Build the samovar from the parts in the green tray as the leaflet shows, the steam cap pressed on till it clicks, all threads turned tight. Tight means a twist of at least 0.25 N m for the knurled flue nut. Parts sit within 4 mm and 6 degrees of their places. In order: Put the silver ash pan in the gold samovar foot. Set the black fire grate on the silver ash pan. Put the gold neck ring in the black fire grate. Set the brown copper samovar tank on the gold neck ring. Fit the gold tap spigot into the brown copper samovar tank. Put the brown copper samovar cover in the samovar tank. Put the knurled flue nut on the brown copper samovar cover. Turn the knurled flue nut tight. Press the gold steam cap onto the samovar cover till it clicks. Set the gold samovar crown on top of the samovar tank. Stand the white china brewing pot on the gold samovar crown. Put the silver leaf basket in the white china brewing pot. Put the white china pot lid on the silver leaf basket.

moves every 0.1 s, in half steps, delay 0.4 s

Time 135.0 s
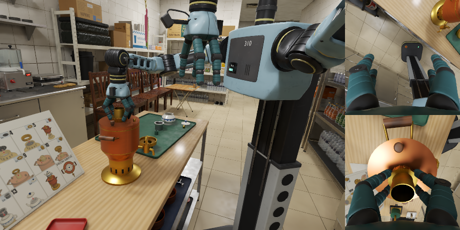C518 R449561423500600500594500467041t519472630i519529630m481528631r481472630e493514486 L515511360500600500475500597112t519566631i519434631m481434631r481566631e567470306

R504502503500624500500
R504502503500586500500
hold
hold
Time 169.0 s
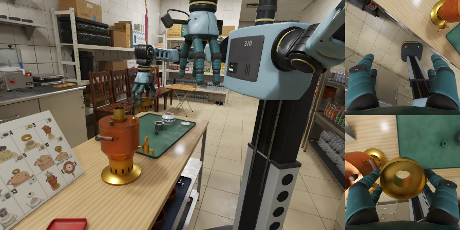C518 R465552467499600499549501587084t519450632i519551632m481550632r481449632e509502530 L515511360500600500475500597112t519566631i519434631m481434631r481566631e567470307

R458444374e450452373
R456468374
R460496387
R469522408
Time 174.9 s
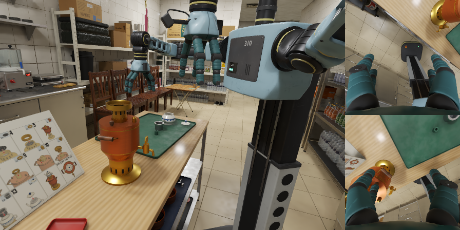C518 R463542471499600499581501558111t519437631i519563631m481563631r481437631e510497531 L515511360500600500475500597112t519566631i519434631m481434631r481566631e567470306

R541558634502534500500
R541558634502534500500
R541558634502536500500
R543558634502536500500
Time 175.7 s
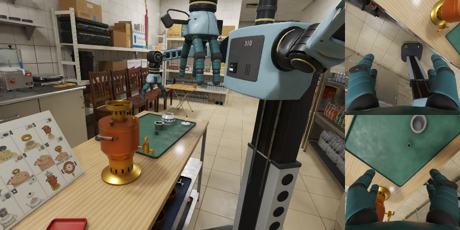C518 R475561513500600499597500525111t519437631i519563631m481563631r481437631e541491549 L515511360500600500475500597112t519566631i519434631m481434631r481566631e567470306

R541558632502536500500
R541558634502534500500
R541560632502534500500
R541562630502534500500
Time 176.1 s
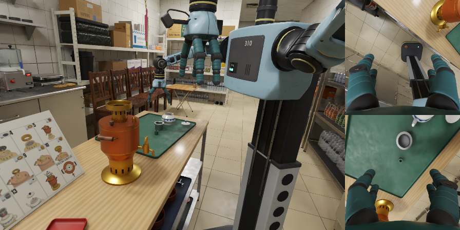C518 R481570533500600499600500507111t519437631i519563631m481563631r481437631e551488551 L515511360500600500475500597112t519566631i519434631m481434631r481566631e567470306

R540568625502532500500
R537570619502532500500
R533568606504528501500
R529562591504524501500
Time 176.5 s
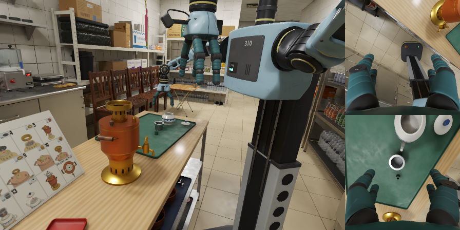C518 R487580553500600499599500488111t519437631i519563631m481563631r481437631e553487551 L515511360500600500475500597112t519566631i519434631m481434631r481566631e567470306

R522548570504518501500
R517536551502512500500
R510520530502508500500
hold
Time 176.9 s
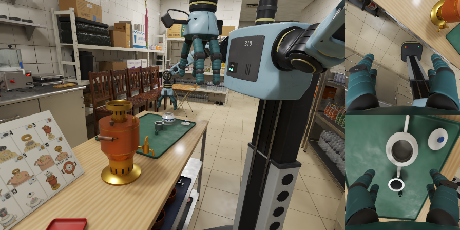C518 R492591572501600498596499471111t519437631i519563631m481563631r481437631e550490551 L515511360500600500475500597112t519566631i519434631m481434631r481566631e567470306

R503502505
hold
hold
hold
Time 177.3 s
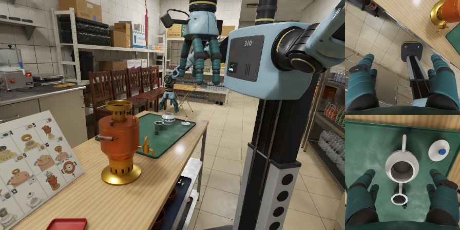C518 R495597582501600499593499463111t519437631i519563631m481563631r481437631e545493550 L514511360500600500475500597112t519566631i519434631m481434631r481566631e567470306

hold
hold
R503498494
R501498494
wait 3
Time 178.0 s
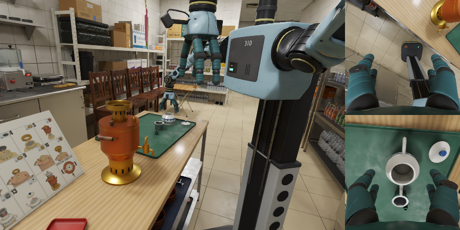C518 R495598583501600500593499463111t519437631i519563631m481563631r481437631e544494550 L514511360500600500475500597112t519566631i519434631m481434631r481566631e567470306

R502500498500504502500t499498500i500503500m500503500r500497500
R504504501500506502500t499497500
R504514501500510502500r500497500
R504528501502512502500
R502548500502510500500
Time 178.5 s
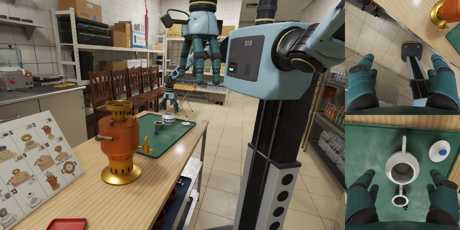C518 R495598582501600500593499463111t519437631i519563631m481563631r481437631e544494550 L514511360500600500475500597112t519566631i519434631m481434631r481566631e567470306

R502564500
R502568500500504500500
R502562498
R502550498
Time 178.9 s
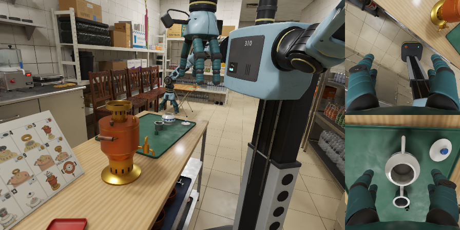C518 R495600582500600500591500459112t518434631i519566631m481566631r481434631e543494550 L515511360500600500475500597112t519566631i519434631m481434631r481566631e567470306

R504536499
R504522501
hold
R502504498
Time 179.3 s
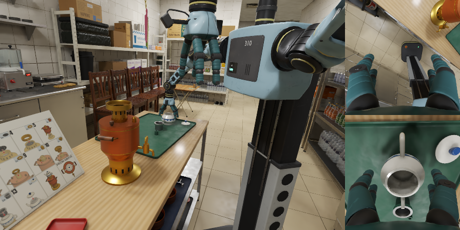C518 R495610582500600499590500456112t518434631i519566631m481566631r481434631e537500547 L514511360500600500475500597112t519566631i519434631m481434631r481566631e567470306

hold
hold
hold
Rt500513500i500488500m500488500r500512500
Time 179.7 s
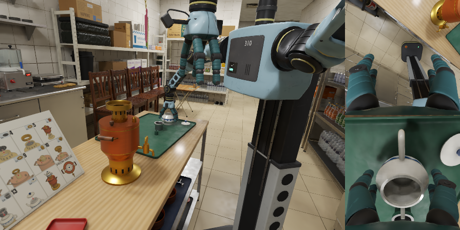C518 R495615582500600500590500456112t518434631i519566631m481566631r481434631e534504546 L515511360500600500475500597112t519566631i519434631m481434631r481566631e567470306

hold
Rt500512500i500489500m500488500r500511500
Rm500496500
Rt500499500i500501500m500501500r500504500
Rt500508501i500489501m500489501r500510501
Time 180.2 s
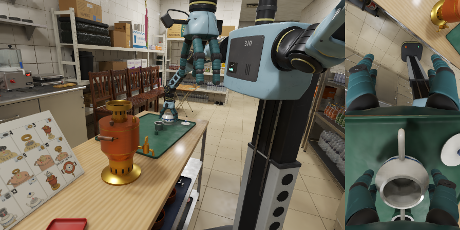C518 R495615582500600500590500456112t518437631i519564631m481564631r481436631e533504546 L514511360500600500475500597112t519566631i519434631m481434631r481566631e567470306

Rt500522501i500468500m500467500r500531500
Rt500535497i500448493m500448492r500549493
R502492498t500538496i500444490m500444490r500554490
R502480498t500536497i500447491m500446491r500552491
R501460494t500532498i500451494m500450493r500547494
R498440484t500530499i500454495m500454495r500543495
R493418465500498500500t500528499i500457496m500457496r500541496
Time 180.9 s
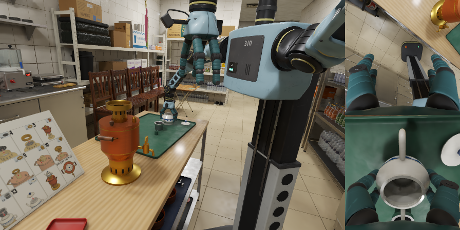C518 R495615582499600500590500456090t518448631i519554631m481553631r481448631e534504546 L514511360500600500475500597112t519566631i519434631m481434631r481566631e567470306

R488402446t500527500i500458497m500458497r500539497e571444523
R481394424500496500500t500526499i500459497m500459497r500538497e576450521
R474398407500494500500i500460498m500460498e569458512
R468406392500494500500t499526500r500537498e553470508
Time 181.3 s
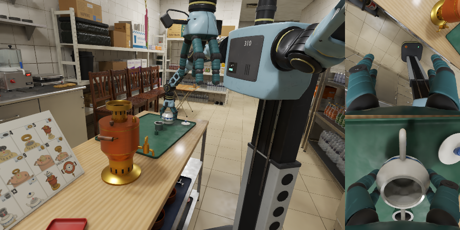C518 R495611582500600500590500456089t519448631i519554631m481553631r481448631e536500547 L514511361500600500475500597112t519566631i519434631m481434631r481566631e567470306

R465416382500494500500t499525500i500461498
R466420376500494500500m500461498r500536498
R466424374500494500500t500526500i500459498m500459497r500537498
R467424372498492502500i500459497r500538497
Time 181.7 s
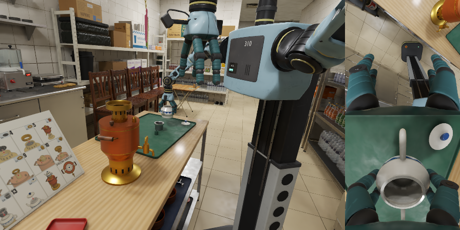C518 R493597572500600500590500457090t519448631i519554631m481554631r481448631e548492550 L515511360500600500475500597112t519566631i519434631m481434631r481566631e567471306

R467426370498492500500
R467426370498492500500
R465428369t500527499i500458497m500458496r500539497
R467428370498494500500
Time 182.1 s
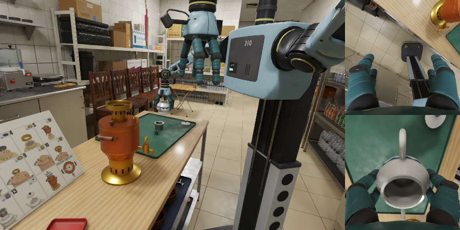C518 R487584554500600501592501460090t519448631i519554631m481554631r481448632e552489551 L514511360500600500475500597112t519566631i519434631m481434631r481566631e567470306

R467428370498494500500
R467428372498492500500i501459497m501459497
R467428372
R467428372498494500500t499526499r501538497
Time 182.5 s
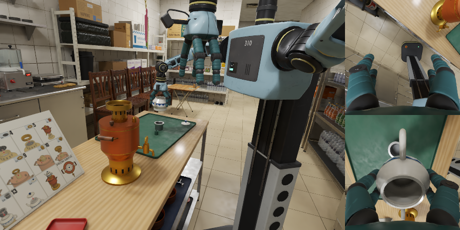C518 R481573535499600501593501464090t519448631i519554631m481554631r481448632e550489551 L514511360500600500475500597112t519566631i519434631m481434631r481566631e567470306

R467426372500494500500
R467426372500492500500i501460497m501460497r501537497
R467426372500492500500
R467428372e399512446
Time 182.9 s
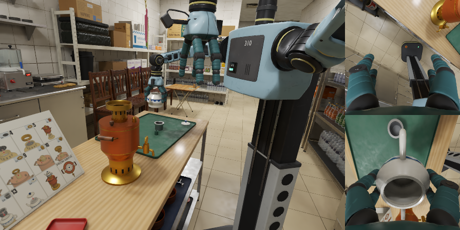C518 R475563515500600500594501467090t519448631i519554631m481554631r481448632e542491549 L514511360500600500475500597112t519566631i519434631m481434631r481566631e567470307

R469428372498494502500t500525500i501461498m501461498r501536498
R468428374500492502500
R468426374500492500500
R468426374500492500500i501460498m501460498r501537498
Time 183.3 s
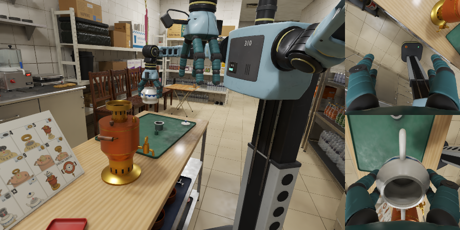C518 R469552496500600501595500470090t519448631i519554631m481554631r481448632e529495544 L514511360500600500475500597112t519566631i519434631m481434631r481566631e567470306

R469426372
R469430372500494502500t499526500i501460498m501460497r501537498
R467436370498494502500
R467448368498492502500i501459498m501459497r501538498
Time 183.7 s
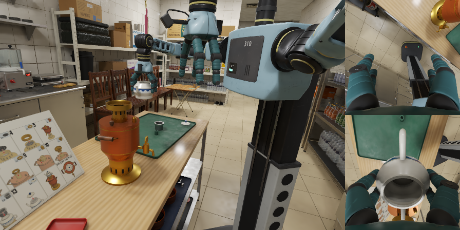C518 R464541476500600500596500473090t519448631i519554631m481554631r481448632e513495534 L514511360500600500475500597112t519566631i519434631m481434631r481566631e567471307

R466466363498492502500
R466484363500492502500i501459497m501458497r501538497
R466496365500494502500t500528499i501457496m501457496r501540496
R469512380500494502500
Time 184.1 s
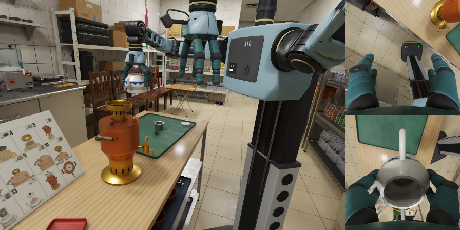C518 R458531457500600501597500476090t518448631i519554631m481554631r481448632e500493518 L514511360500600500475500597112t519566631i519434631m481434631r481566631e567471307

R476528405
R485536437
R493536469
R498526490
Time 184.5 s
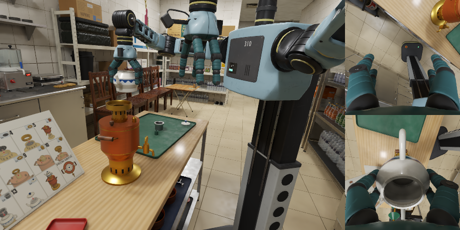C518 R452527436501600500598499480090t518448631i519554631m481554631r481448632e492491499 L514511360500600500475500597112t519566631i519434631m481434631r481566631e567471307

R500516500i501458496m501458496r501539496
hold
Ri501458497m501458497r501539497
hold
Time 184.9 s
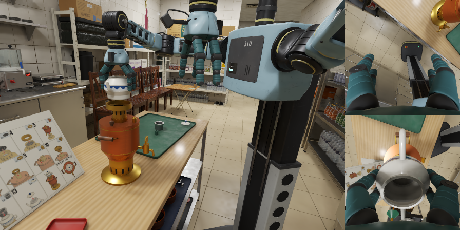C518 R448531423500600501598500482090t519448631i519554631m481554631r481448632e490491486 L515511360500600500475500597112t519566631i519434631m481434631r481566631e567471306

hold
Ri501458497m501458497r501539497
Ri501458497m501458497r501539497
Ri501458497m501458497r501539497
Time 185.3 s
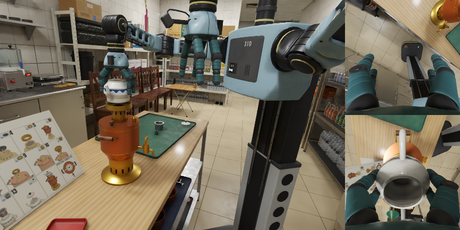C518 R448534423500600500598500482090t519448631i519554631m481554631r481448632e490492486 L515511360500600500475500597112t519566631i519434631m481434631r481566631e567471306

R503498507t499527499i501458496m501458496r501539496
R505498507i501458496m501458496r501539496
Ri501458497m501458497r501539497
Ri501459497m501458497r501539497
R504496503i501458497m501458497r501539497
Ri501458497m501458497r501539497
Ri501458497m501458497r501539497
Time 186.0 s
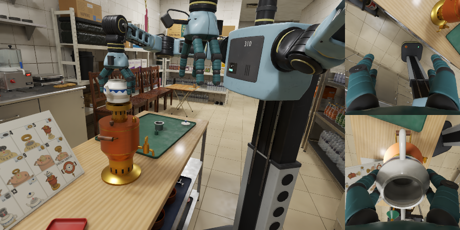C518 R448534423500600500598500482090t518448631i519554631m481554631r481448632e490492486 L515511360500600500475500597112t519566631i519434631m481434631r481566631e567471306

Ri501458497m501458497r501539497
R502502500500498500500i501458497m501458497r501539497
R504508501i501458497m501458497r501539497
R504516501498498502500i501458497m501458497r501539497
R504524501i501458497m501458497r501539497
R504526501i501458497m501458497r501539497
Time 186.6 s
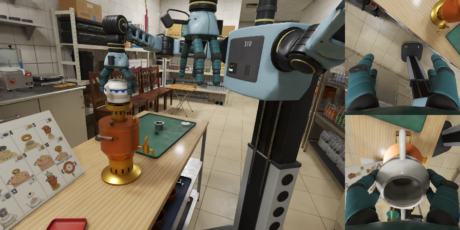C518 R448534423500600500598500482090t518448631i519554631m481554631r481448632e490492487 L515511360500600500475500597112t519566631i519434631m481434631r481566631e567471306

R504524503i501458497m501458497r501539497
R504516503500500500500i501458497m501458497r501539497
Ri501458497m501458497r501539497
Ri501458497m501458497r501539497
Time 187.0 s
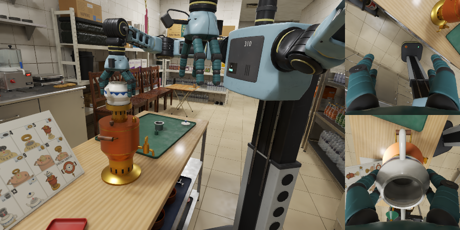C518 R448537423499600500599501483090t518448631i519554631m481554631r481448632e490493487 L515511360500600500475500597112t519566631i519434631m481434631r481566631e567471306

Ri501458497m501458497r501539497
Ri501458497m501458497r501539497
Ri501458497m501458497r501539497
R502502502t500525500i501462498m501462498r501535498
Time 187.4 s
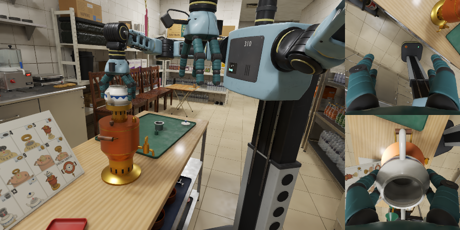C518 R449540423499600499599501483090t518448631i519554631m481554631r481448632e490495488 L515511360500600500475500597112t519566631i519434631m481434631r481566631e567471306

Rt500511501i501483501m501483501r501516501
Rt500499500i500501500m500501500r500499500
Rt500497500i500503500m500503500r500497500
Rt500496500i500504500m500504500r500496500
Rt500487500i500511500m500511500r500488500
Rt500488500i500509500
Rt500492500m500507500
Rt500499500m500502500
hold
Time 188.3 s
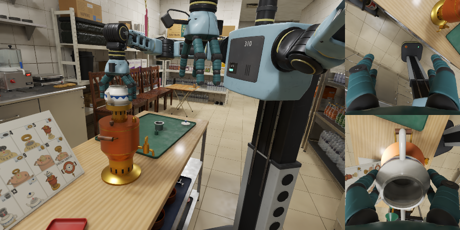C518 R448540423499600500599501483098t519444631i519558631m481558631r481444631e490495488 L515511360500600500475500597112t519566631i519434631m481434631r481566631e567471306

hold
R502490500
R502480500
R502464500
R504450503
R504436503
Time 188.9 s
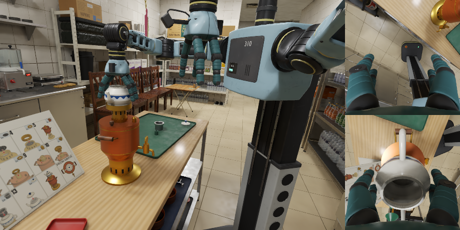C518 R448540423499600500599501483112t519434631i519566631m481566631r481434631e490495488 L515511360500600500475500597112t519566631i519434631m481434631r481566631e567471306

R504426503
R507424523
R514432553e506464541
R523456588e514470585
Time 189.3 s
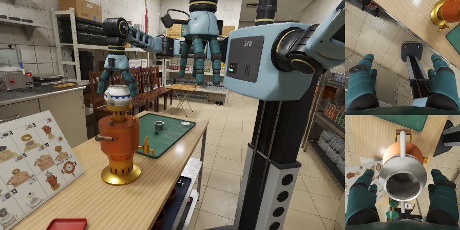C518 R448535423499600499599501483112t519434631i519566631m481566631r481434631e490493487 L515511360500600500475500597112t519566631i519434631m481434631r481566631e567471306

R529484620e522484612
R533518632e532506626
R534546635
R533566630
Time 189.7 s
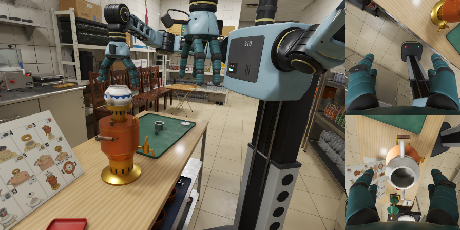C518 R449524427499600499599501483112t519434631i519566631m481566631r481434631e490488488 L515511360500600500475500597112t519566631i519434631m481434631r481566631e567471306

R534576626
R534580626
R534580626
R534580626
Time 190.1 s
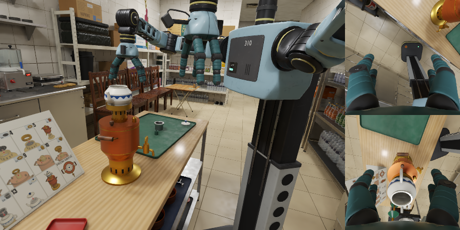C518 R454526446498600499599502483112t519434631i519566631m481566631r481434631e494487507 L515511360500600500475500597112t519566631i519434631m481434631r481566631e567470306

R534578624
R534578622
R532578622502500498500
R532578622
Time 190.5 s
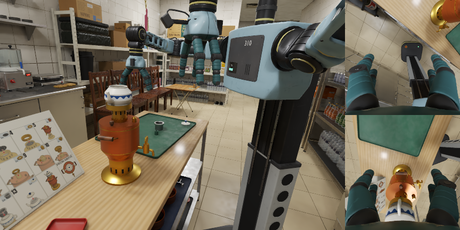C518 R458538465499600499599501483112t519434631i519566631m481566631r481434631e504493524 L515511360500600500475500597112t519566631i519434631m481434631r481566631e567470306

R532578622
R532578624
R532576622
R532576624
